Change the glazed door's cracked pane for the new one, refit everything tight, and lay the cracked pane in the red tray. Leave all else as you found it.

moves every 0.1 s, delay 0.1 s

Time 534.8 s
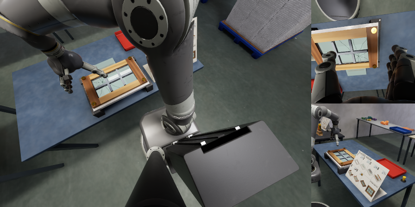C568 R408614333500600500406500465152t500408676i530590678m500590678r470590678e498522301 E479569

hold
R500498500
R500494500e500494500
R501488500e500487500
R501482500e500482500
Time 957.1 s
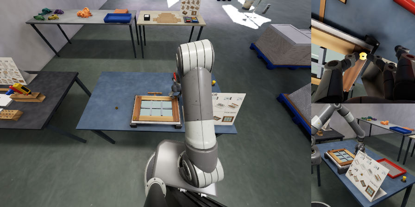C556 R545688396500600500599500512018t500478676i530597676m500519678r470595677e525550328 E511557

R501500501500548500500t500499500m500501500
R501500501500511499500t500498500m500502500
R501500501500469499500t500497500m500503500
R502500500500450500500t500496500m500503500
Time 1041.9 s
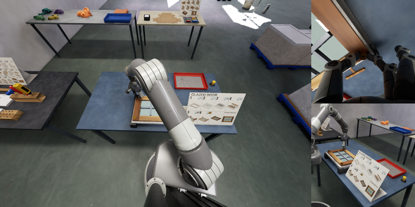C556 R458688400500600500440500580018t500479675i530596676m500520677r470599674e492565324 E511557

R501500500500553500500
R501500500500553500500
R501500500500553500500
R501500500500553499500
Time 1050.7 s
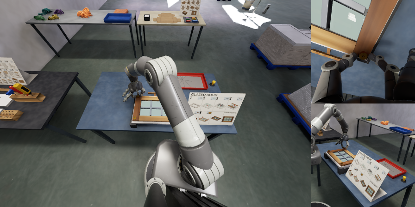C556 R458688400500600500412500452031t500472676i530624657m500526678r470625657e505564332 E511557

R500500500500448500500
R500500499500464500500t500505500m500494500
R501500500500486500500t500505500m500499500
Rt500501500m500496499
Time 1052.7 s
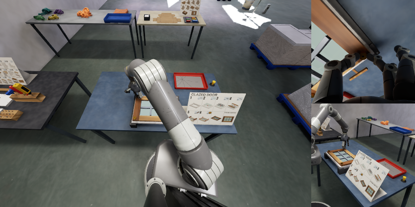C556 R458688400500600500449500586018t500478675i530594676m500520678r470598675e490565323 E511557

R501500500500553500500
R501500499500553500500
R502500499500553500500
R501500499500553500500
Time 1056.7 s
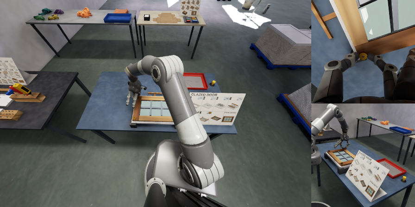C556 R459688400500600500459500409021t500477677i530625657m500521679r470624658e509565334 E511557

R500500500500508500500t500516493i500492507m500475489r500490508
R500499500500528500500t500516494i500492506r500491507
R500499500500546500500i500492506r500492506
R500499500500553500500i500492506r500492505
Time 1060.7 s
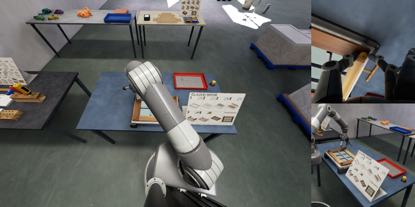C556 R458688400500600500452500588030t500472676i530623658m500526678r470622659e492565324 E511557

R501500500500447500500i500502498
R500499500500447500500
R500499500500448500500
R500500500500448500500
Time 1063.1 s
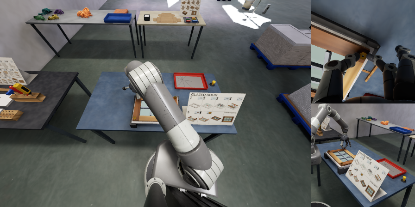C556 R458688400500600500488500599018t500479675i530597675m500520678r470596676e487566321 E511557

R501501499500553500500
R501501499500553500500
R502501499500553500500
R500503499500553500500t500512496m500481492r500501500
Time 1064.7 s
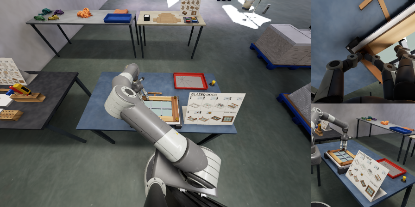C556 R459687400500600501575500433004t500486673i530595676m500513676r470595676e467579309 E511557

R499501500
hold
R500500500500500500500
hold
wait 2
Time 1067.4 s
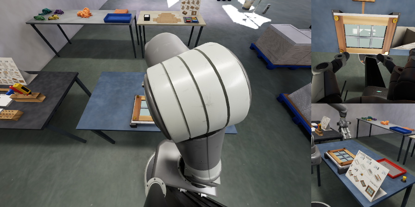C556 R499633367499600501600502495080t500448676i530625657m500551678r470625657e509526276 E511557

hold
hold
hold
hold
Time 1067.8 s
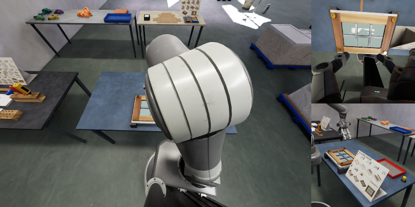C556 R500635366500600500600500496080t500448676i530625657m500551678r470625657e508526276 E511557

hold
hold
hold
hold
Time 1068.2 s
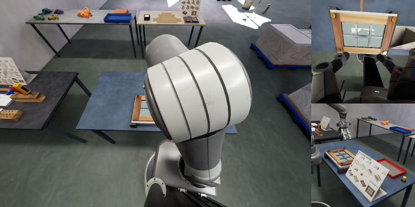C556 R500635366500600500600500496080t500448676i530625657m500551678r470625657e508526276 E511557

hold
hold
hold
hold
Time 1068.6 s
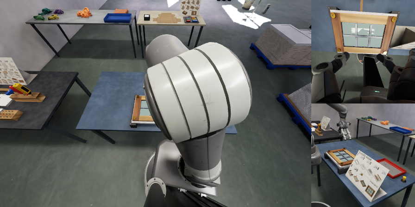C556 R500635366500600500600500496080t500448676i530625657m500551678r470625657e508526276 E511557

hold
hold
hold
hold
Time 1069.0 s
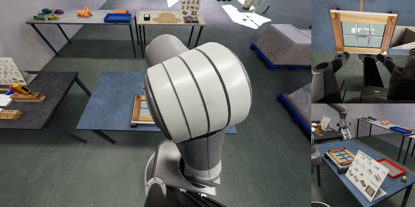C556 R500635366500600500600500496080t500448676i530625657m500551678r470625657e508526276 E511557

done
